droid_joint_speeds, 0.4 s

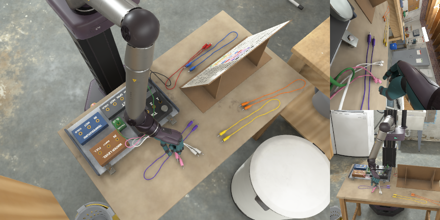R joints 0 80 -20 91 -41 -54 -21, 613 -70 35, 52 -27 -81, 52 86 4, 11, tips 15 29 124, 15 65 126, 6 43 74, -10 40 66, -22 39 60. Torso joints 867. Base. Camera 845 -233 1149, -33 21 -92, 63 77 -5

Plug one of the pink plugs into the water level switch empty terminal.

[0.02, 0.16, 0.02, -0.13, 0.05, -0.01, -0.04, 0.89, 0.000, 0.000, 0.000, 0.000, 0.000, 0.000, 0.000, 0.000, 0.000, 0.000, 0.000, 0.000, 0.000, 0.000, 0.000, 0.000, 0.000, 0.000, 0.000]
